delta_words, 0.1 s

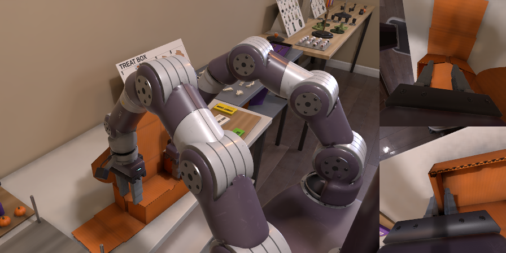R -10 698 823, -5 100 5, -65 0 -76, 13. L -139 645 659, 6 100 -5, -77 8 64, 45. Base. Camera 1526, 2 53 85, 100 -4 0

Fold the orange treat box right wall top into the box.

R left 1 down 12 tipnear 1 close 4 L right 1 down 9 near 1 tipright 1 open 1 B500500500
